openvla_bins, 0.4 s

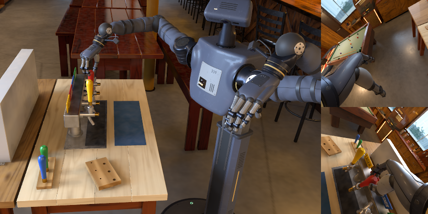R -347 -173 1673, -9 89 44, -66 27 -70, 22, tips 14 28 124, 25 64 125, 7 65 125, -10 43 56, -22 42 51. L 226 33 912, -7 88 47, 82 -22 52, 96, tips 15 12 123, 21 -106 124, 4 -106 125, -13 -107 122, -28 -104 102. Base. Camera 969, 6 -88 -47

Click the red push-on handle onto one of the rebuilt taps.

129 124 126 128 128 128 19 129 129 128 128 129 129 128 128 128 128 128 128 128 128 128 128 128 128 128 128 128 255 128 128 128 128 128 128 128 128 128 128 128 128 128 128 128 128 128 128
